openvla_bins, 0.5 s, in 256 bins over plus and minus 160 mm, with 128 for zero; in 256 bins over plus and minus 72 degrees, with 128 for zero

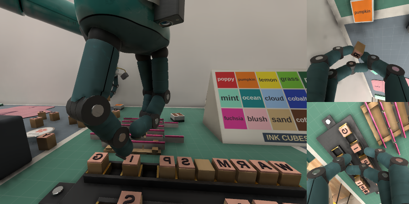R -18 35 126, 1 97 22, 53 -20 82, 7, tips 0 -21 146, 12 19 147, -12 -13 126. L -207 -32 491, -30 83 48, -36 37 -86, 0, tips 0 13 145, 12 -15 146, -12 11 127. Base. Camera 124, 0 -98 -19

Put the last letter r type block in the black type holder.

209 86 156 128 154 134 13 128 128 128 128 128 128 128 128 128 153 117 74 128 116 125 0 128 128 128 128 128 128 128 128 128 128 128 128
